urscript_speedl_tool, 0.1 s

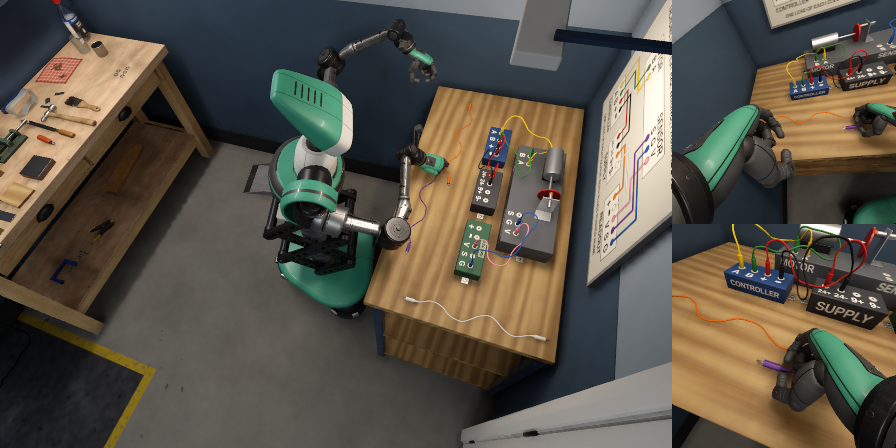R 253 1338 1024, 12 88 46, 94 5 -34, 9, tips 18 30 106, 18 64 108, 6 44 74, -10 41 66, -21 39 59. L 211 1119 1253, -4 94 -33, -100 -3 4, 9, tips 17 -30 107, 18 -64 108, 6 -43 75, -10 -40 66, -22 -39 60. Base. Camera 1347, -10 86 50, 99 11 0

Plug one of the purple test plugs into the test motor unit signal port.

speedl(in_tool([-0.013, 0.001, 0.036, 0.00, 0.00, 0.00]), a=5) # right
rq_move(231) # right
set_thumb([0.000, 0.000, 0.000]) # right
set_index([0.000, 0.000, 0.000]) # right
set_middle([0.000, 0.000, 0.000]) # right
set_ring([0.000, 0.000, 0.000]) # right
set_little([0.000, 0.000, 0.000]) # right
speedl(in_tool([0.000, 0.000, 0.000, 0.00, 0.00, 0.00]), a=5) # left
rq_move(232) # left
set_thumb([0.000, 0.000, 0.000]) # left
set_index([0.000, 0.000, 0.000]) # left
set_middle([0.000, 0.000, 0.000]) # left
set_ring([0.000, 0.000, 0.000]) # left
set_little([0.000, 0.000, 0.000]) # left
set_base([0.000, 0.000, 0.00])
